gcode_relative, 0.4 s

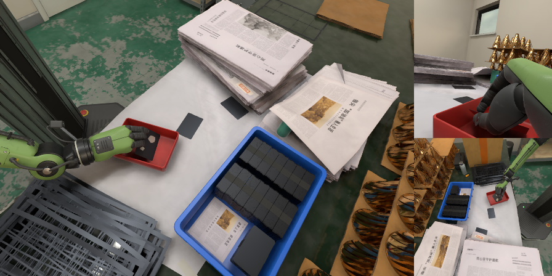R 339 -338 785, 58 46 -67, 79 -14 59, 0, tips 15 38 124, 16 55 125, 7 45 63, -10 43 56. Camera 424 -678 1312, 15 49 -86, 98 -16 7

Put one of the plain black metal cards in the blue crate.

G91 G1 X0.0 Y0.0 Z0.0 A0.0 B0.0 C0.0 S13.6
M100 (thumb) -0.1 -9.9 0.7
M100 (index) -0.7 9.6 0.9
M100 (middle) 0.1 -1.3 7.0
M100 (ring) 0.0 -1.7 6.7
